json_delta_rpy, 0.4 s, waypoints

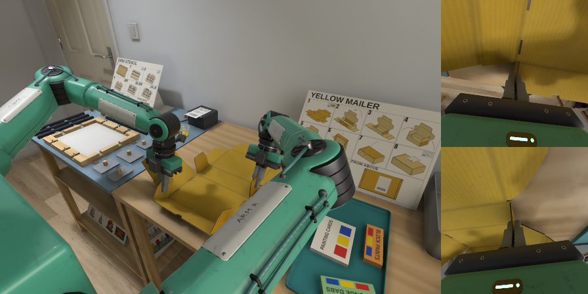R 670 -107 39, -46 4 -89, 1 -100 -5, 2. L 470 118 57, -17 5 -98, -2 -100 -5, 3. Base. Camera 118 -372 562, 68 50 -53, 58 -81 -2

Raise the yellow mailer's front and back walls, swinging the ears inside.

{"right": {"position": {"x": -0.2, "y": -0.6, "z": -0.5}, "rotation": {"roll": 0.2, "pitch": 0.4, "yaw": 0.5}, "grip": 0.00}, "left": {"position": {"x": 29.9, "y": -7.2, "z": -6.5}, "rotation": {"roll": 4.3, "pitch": 34.7, "yaw": -6.5}, "grip": 0.00}}
